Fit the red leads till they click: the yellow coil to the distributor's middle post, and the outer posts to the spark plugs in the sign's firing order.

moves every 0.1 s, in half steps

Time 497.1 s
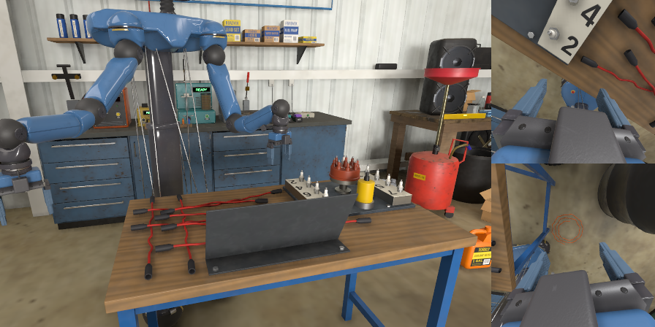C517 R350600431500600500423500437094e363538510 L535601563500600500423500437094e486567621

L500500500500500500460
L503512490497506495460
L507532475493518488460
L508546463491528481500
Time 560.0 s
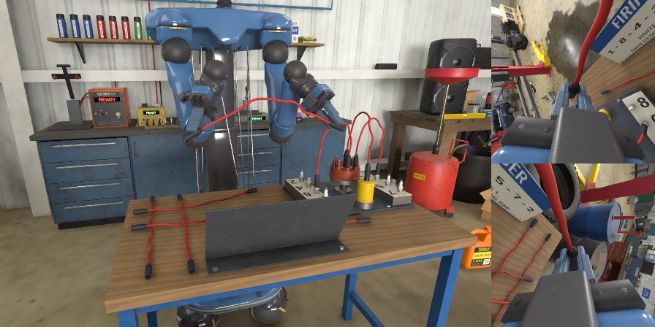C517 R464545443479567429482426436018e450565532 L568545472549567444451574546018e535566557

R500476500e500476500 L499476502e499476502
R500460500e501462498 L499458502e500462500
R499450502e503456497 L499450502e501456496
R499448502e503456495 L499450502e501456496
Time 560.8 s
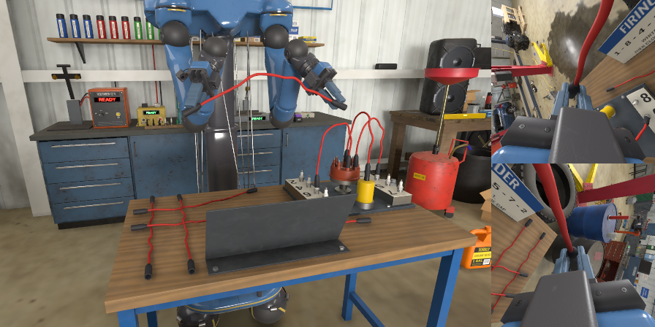C517 R464528443479567429482426436018e451549531 L568528472549567444451574546018e535550556

hold
hold
hold
hold
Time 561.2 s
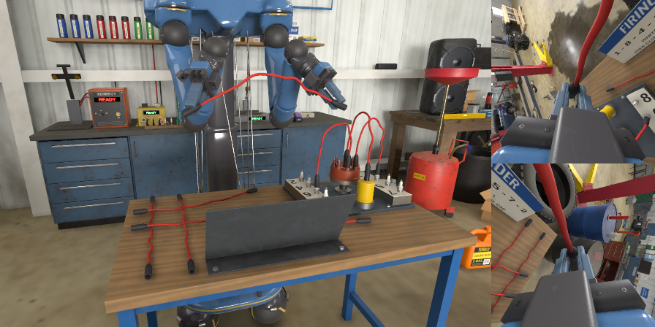C517 R464529443479567429482426436018e450549532 L568529472549567444451574546018e535550557

B499501500
R499498502 B498504500
B496509500
B494515500
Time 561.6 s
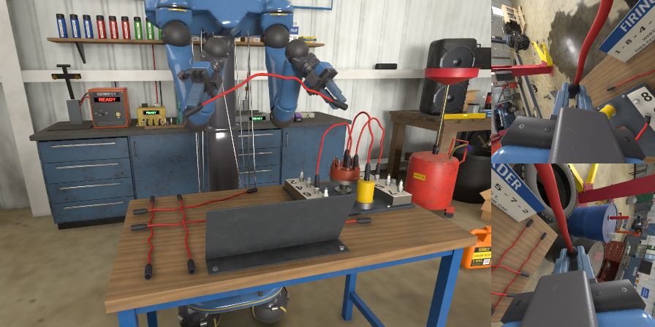C517 R465529444479567429482426435018e452549533 L570529473549567444451574546018e537550558

B491520499
B489525499
B486529499
B485533499
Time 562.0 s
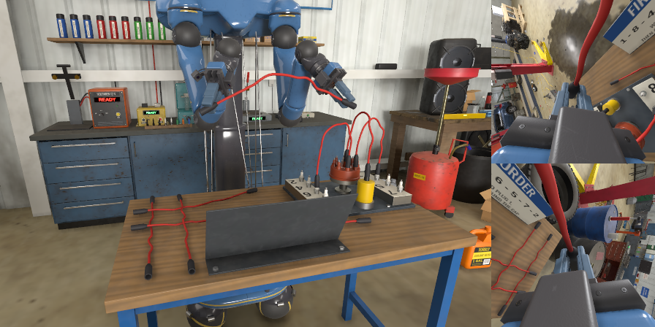C517 R475529453478567429482426436018e460549540 L580529481549567444451574546018e545550565

B483537499
L499498502 B482540499
B480543499
B480545499
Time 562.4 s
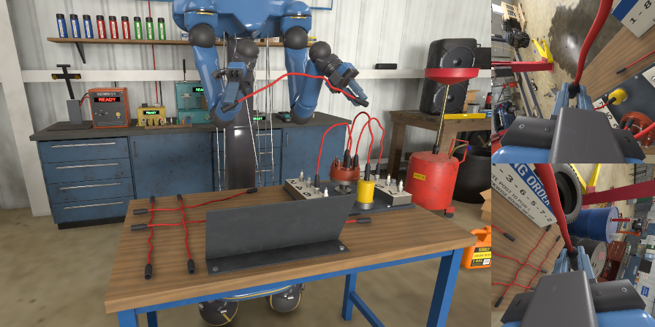C517 R490529465478567429481426436018e475549553 L594529494549567444451574546018e560550577

B479547499
B478548498
B478549498
B478549499
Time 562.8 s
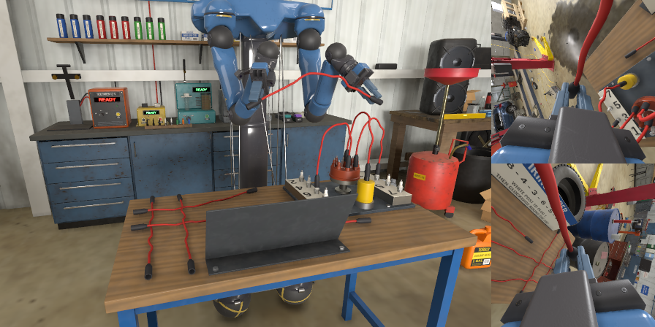C517 R507529481478567429481426436018e493549568 L612529508548567444452574547018e578550592

B479548499
B479546499
B480545499
B480543499
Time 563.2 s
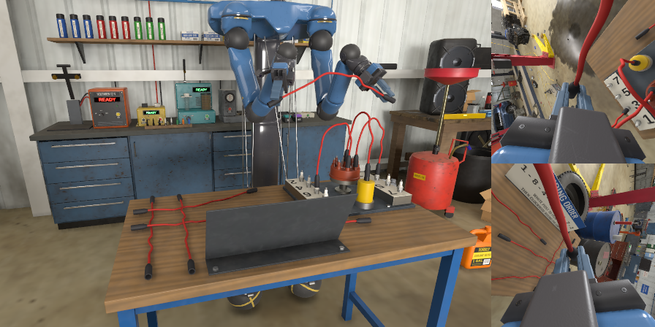C517 R524529495478567429481426436018e510549582 L629529522548567443452574547018e595550606

B482540498
B484536499
B486532499
B487528499
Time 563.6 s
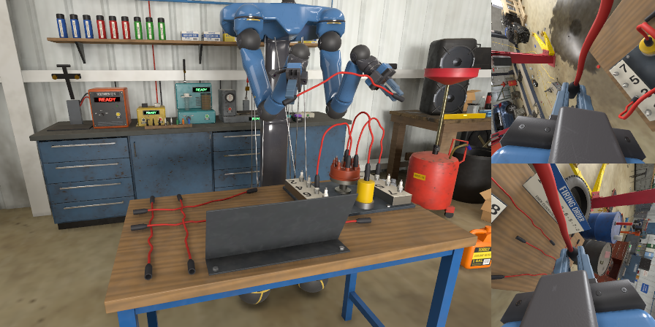C517 R537528506477567429481426436018e524549593 L642529533548567443452574547018e609550617

B489524499
B491519500
B494513500
B496508500
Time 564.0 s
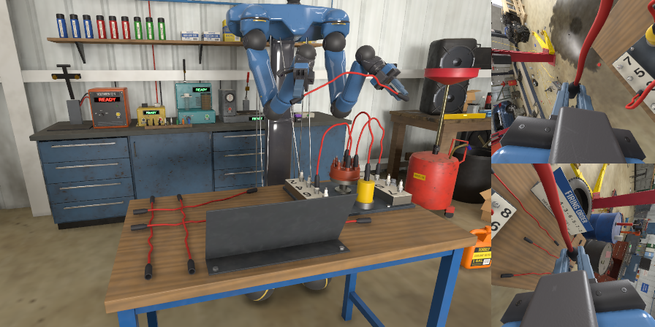C517 R543528511477567429481426436018e531549599 L648529538548567443452574547018e616550623

hold
hold
hold
hold
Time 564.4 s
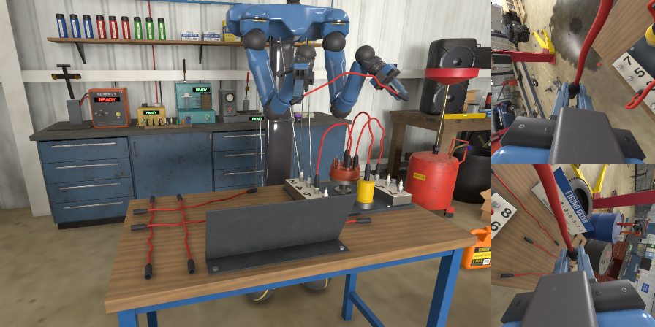C517 R543529511477567429481426436018e531549600 L648529538548567443452574547018e617550624

hold
hold
R523514523501504488500 L511526507498504514500
R544532543503508474500 L516554509497510528500
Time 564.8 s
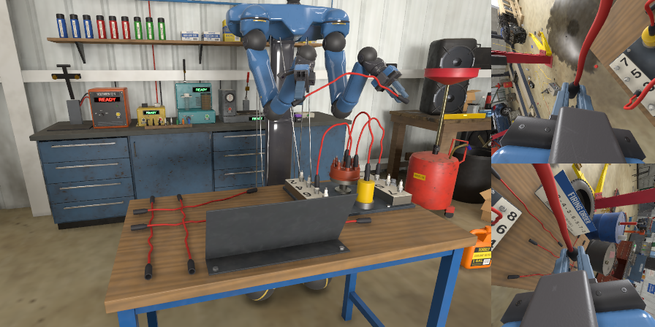C517 R546531514480569430474428436018e532549601 L649533538542570442448571548018e618550625

R561546558504510464500 L522576512496514538500
R571552567505512458500 L525588513496516545500
R576558572507514452500 L527592516497516549500
R576560572509514451500 L525592515497516549500
